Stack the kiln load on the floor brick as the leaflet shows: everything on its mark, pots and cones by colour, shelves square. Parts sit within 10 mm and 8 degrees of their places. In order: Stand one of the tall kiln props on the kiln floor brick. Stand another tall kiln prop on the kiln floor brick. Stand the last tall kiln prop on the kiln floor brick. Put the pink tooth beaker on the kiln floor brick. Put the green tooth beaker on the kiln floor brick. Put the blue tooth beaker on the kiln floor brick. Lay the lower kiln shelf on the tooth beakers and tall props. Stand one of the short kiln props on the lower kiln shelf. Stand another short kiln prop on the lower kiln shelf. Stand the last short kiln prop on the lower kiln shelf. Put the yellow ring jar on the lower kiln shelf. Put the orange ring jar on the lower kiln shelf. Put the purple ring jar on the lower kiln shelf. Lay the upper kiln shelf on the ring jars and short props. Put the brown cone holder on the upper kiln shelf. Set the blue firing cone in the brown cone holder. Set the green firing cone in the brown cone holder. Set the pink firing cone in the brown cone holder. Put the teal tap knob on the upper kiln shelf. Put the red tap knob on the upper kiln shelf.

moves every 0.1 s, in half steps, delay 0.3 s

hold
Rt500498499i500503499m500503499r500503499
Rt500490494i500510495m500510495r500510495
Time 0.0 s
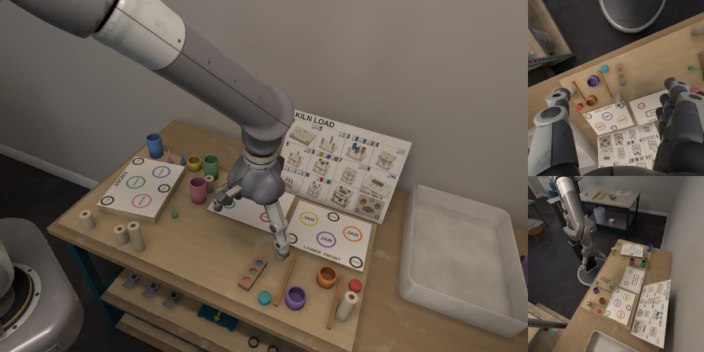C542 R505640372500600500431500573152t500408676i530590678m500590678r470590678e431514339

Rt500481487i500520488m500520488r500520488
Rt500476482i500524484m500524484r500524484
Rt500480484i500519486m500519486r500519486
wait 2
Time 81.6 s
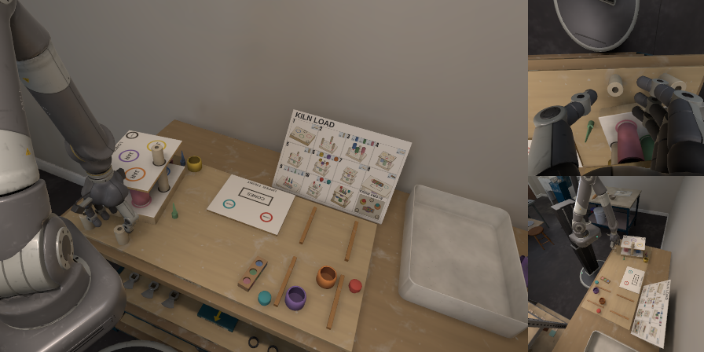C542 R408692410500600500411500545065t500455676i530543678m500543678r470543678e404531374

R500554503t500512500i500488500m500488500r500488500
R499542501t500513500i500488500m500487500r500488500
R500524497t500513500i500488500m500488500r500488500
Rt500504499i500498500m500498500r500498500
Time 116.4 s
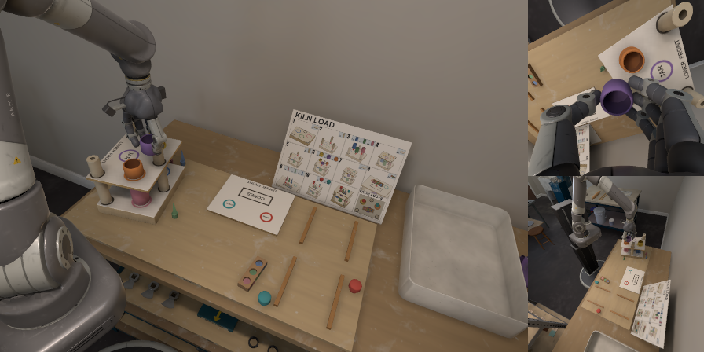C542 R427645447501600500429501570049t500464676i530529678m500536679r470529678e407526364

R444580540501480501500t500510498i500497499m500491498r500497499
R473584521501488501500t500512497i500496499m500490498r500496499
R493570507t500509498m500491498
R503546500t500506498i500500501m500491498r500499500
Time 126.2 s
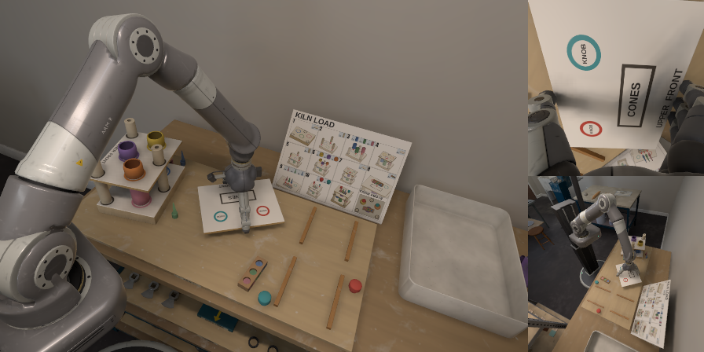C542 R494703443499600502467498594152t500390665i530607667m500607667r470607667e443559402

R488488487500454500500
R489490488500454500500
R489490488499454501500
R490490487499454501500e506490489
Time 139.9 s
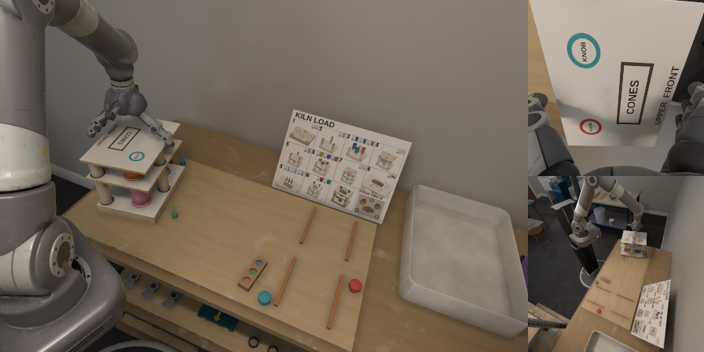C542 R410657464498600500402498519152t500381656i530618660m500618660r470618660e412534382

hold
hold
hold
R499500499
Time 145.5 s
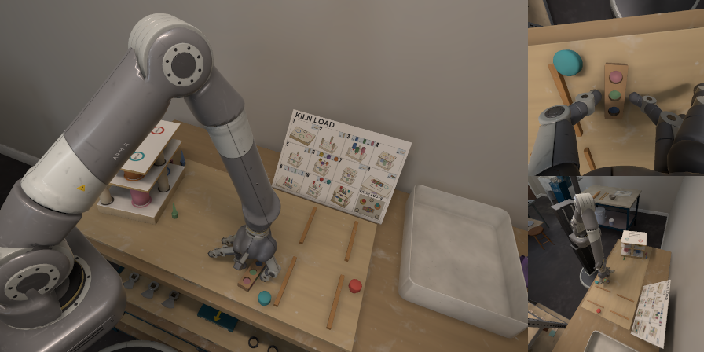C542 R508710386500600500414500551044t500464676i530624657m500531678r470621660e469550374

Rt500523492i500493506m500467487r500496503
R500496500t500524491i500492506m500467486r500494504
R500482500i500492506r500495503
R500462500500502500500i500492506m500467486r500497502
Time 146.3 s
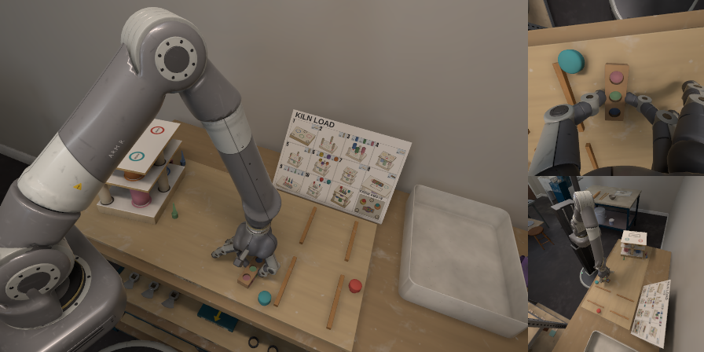C542 R508702386500600500414500552029t500472675i530610668m500524677r470606672e463545373

R452386537499536501500i500492504
R438400548499548501500
R427420556499556501500
R419438560499562501500i500496501
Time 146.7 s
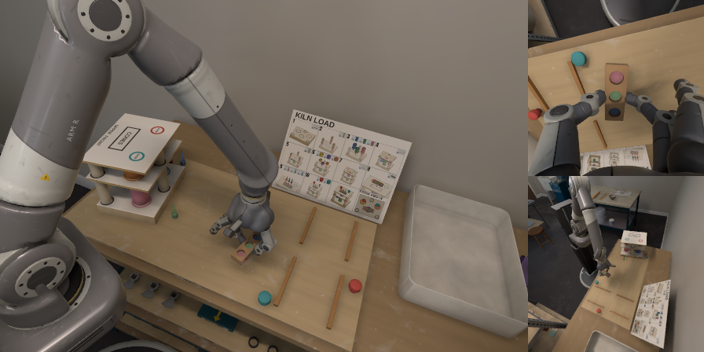C542 R501677391500600501425500566029t500472675i530600674m500524677r470608670e443532366

R417454563499564501500
R415460565499564501500
R415462562499566501500
R415462562500566500500e456492489
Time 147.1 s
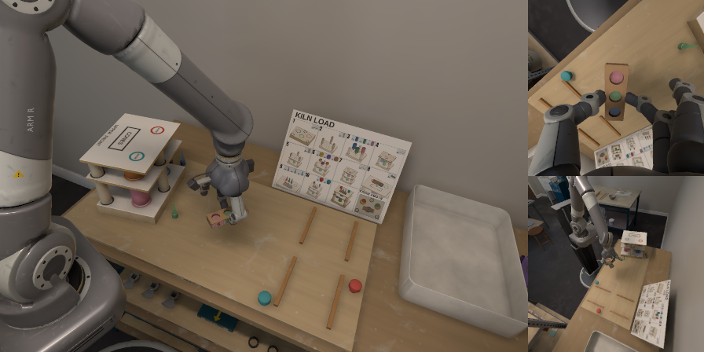C542 R487663403500600501456500590029t500472675i530595676m500524677r470608670e430526362

R415464562500564500500e462496492
R415464565501564501500e470498492
R417462563501566501500
R415462562501566501500
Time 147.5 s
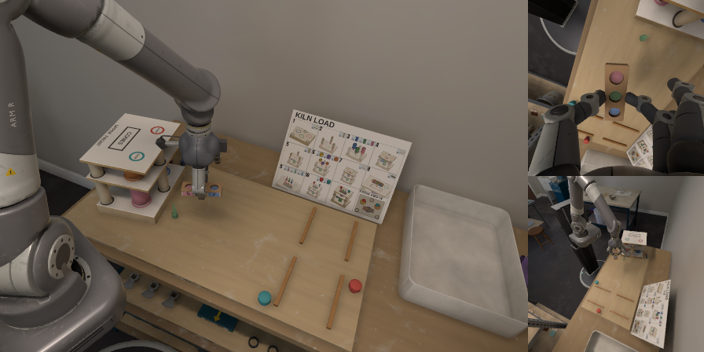C542 R468655416501600500505500600029t500472675i530594676m500524677r470608670e419524358

R414464563501566501500
R415464565500564503500
R417462563499564501500
R418462562500566500500
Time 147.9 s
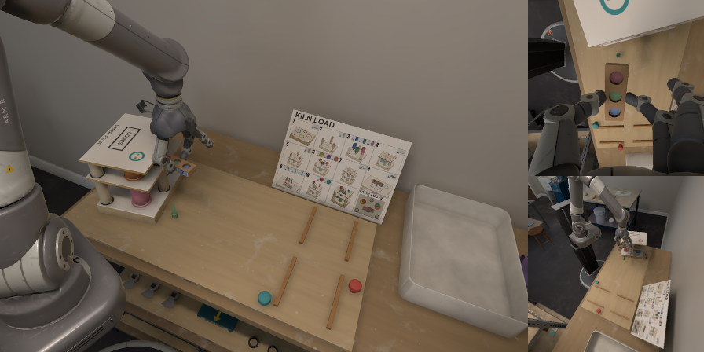C542 R449647431501600500552500585029t500472675i530594676m500524677r470608670e413523357

R415464562501566501500e461510520
R415466562501564501500
R415472565500564500500
R417484563500564500500
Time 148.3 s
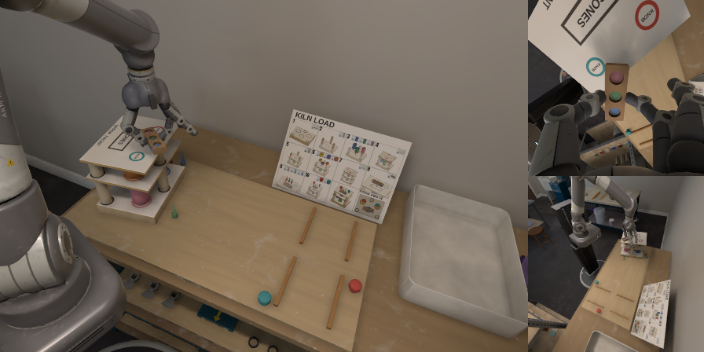C542 R431638445500600499587500549029t500472675i530594676m500524677r470608670e407524360

R422510558501560501500
R432538551501552501500
R457560533501536501500
R480568517503518500500
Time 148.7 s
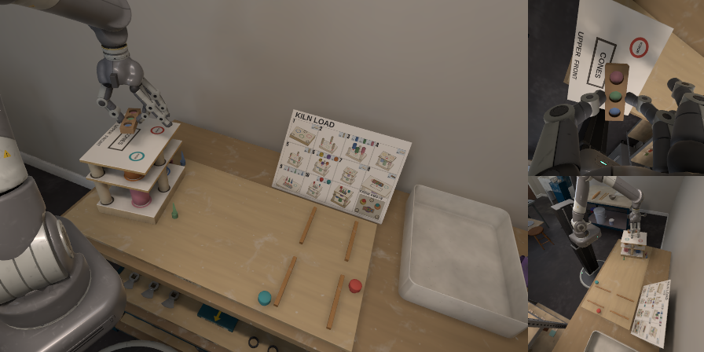C542 R412634459500600499600500503029t500472675i530594676m500524677r470608670e397529367

R497552503
R501528499
R501512499
hold
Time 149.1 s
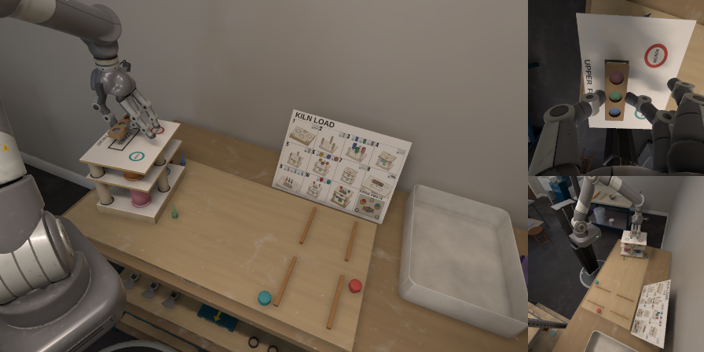C542 R403648465500600499598499479029t500472675i530594676m500524677r470608670e388536378

hold
hold
hold
R500512494500500497500t500518494m500472489
R499522490t500507498m500489497e484504498
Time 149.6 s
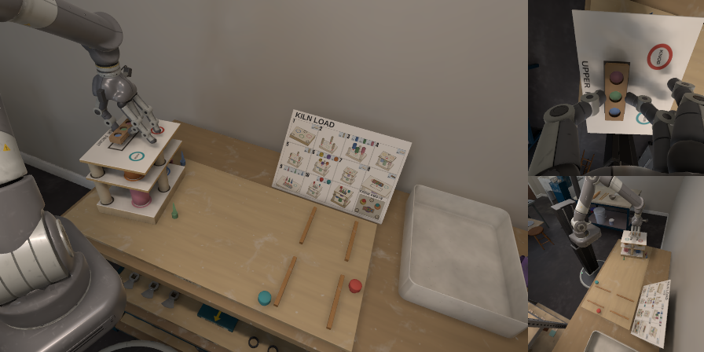C542 R404649465500600500598500480029t500472675i530594676m500524677r470608670e388536378

R497518494500498497500t500499500m500501500
R499508499t500498500m500502500
Rt500497500m500502500
R501502499t500496500m500503500
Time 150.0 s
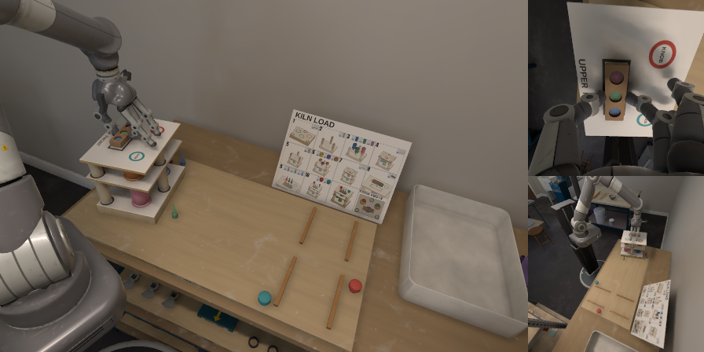C542 R403653464502600500598498480032t500471675i530594676m500526678r470608670e385537378

Rt500488500i500513494m500512500r500507495
Rt500490500i500520489
Rr500506495
Ri500515490r500506495
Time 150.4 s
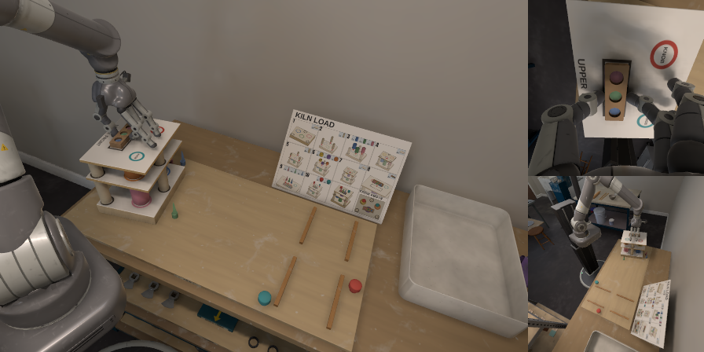C542 R403653464502600500598498481038t500467675i530594676m500529678r470608670e385537378

R500498500t500497500i500511492m500503500
R501480501t500490501i500509493m500510501r500507494
R504458504500502500500i500506495r500507495
R523448527500506500500m500507500r500505496
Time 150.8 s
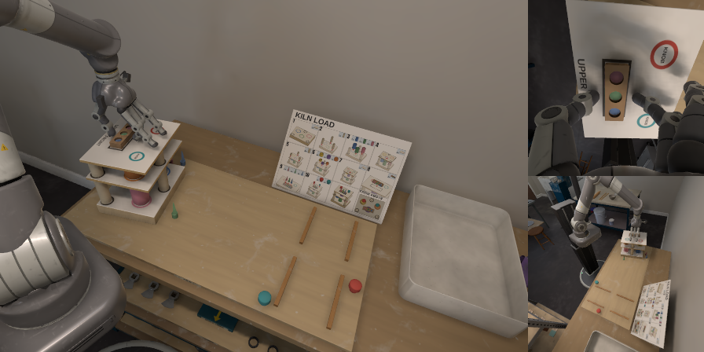C542 R403653464502600500598498481057t500459675i530616664m500539678r470613667e385537379

R547450558497510500500t500497500r500505496
R567474582493516498500i500501499r500507494
R577502595492518500500
R578522597493518501500
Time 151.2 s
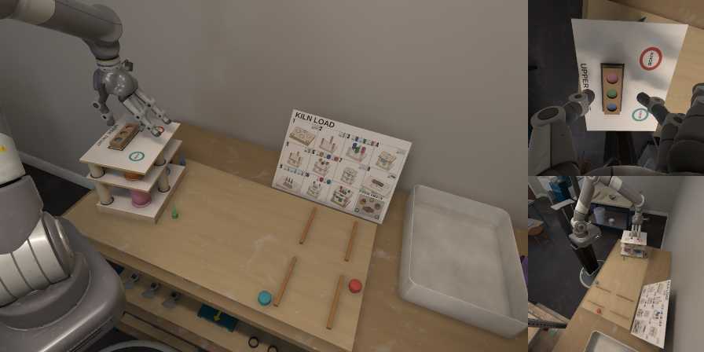C542 R408643470502600500597498476075t500450676i530624658m500548678r470619662e388538381

R579530594494518500500
R573538585496518498500
R565548576497516500500
R551570562499512501500
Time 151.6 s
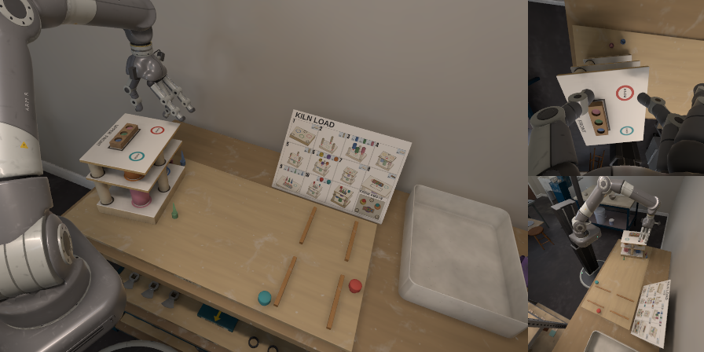C542 R423645488502600493593495465076t500450676i530624657m500548678r470624657e393551398

R532600536500506500500
R511620514
R500624503
R500612500
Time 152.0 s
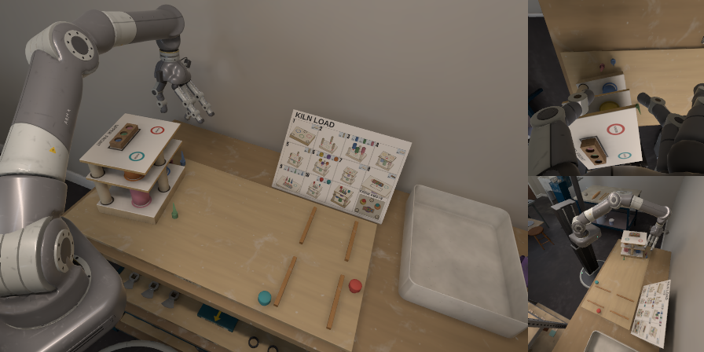C542 R436658503502599489589494455076t500450676i530624657m500549678r470625657e405573416

R501590499
R499564499
R499536499
R500518500
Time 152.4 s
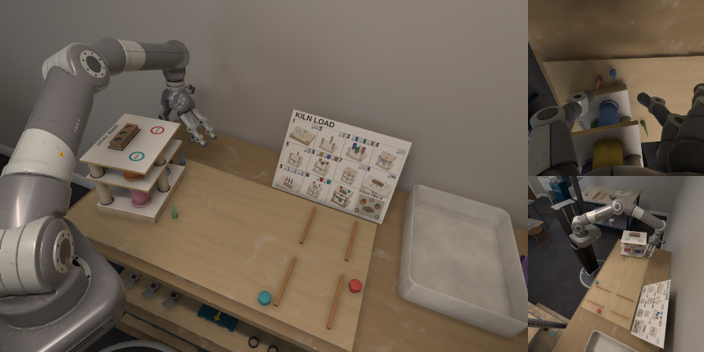C542 R437683504502599489589494455076t500450676i530624657m500549678r470625657e406585421

hold
hold
hold
hold
